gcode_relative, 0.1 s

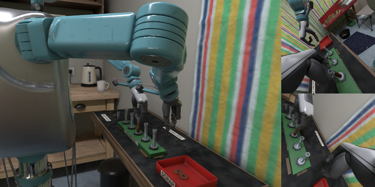R 463 -201 146, 1 0 -100, 87 49 1, 13, tips 15 27 125, 15 67 126, 7 43 74. L 433 8 116, 0 0 -100, -13 99 0, 12, tips 15 -27 124, 15 -66 125, 7 -43 71. Base. Camera 37 -815 422, 43 88 -21, 90 -43 4

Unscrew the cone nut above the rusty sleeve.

T1 G91 G1 X0.0 Y0.0 Z0.0 A0.0 B0.0 C0.0 S13.6
T2 G91 G1 X0.5 Y-0.8 Z0.4 A-0.1 B-0.1 C-7.6 S12.1
